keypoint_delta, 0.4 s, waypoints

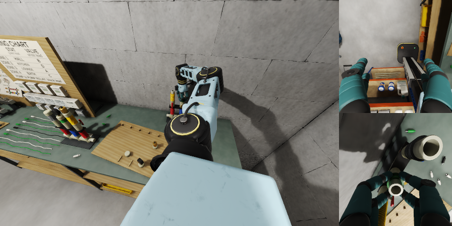R 98 498 690, 9 100 2, 35 -2 -94, 11, tips 19 -13 130, 19 14 130, -19 7 129, -19 -6 129. L -301 269 -269, 0 100 0, 27 0 96, 112, tips 19 66 131, 19 -66 131, -19 -66 131, -19 66 131. Base. Head -74 43. Camera 715, 0 68 73, 100 0 0

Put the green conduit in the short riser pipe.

R500500500502500495498500506t500499500i500499500m500500499r500500501 L500500500 B500500500 E501500
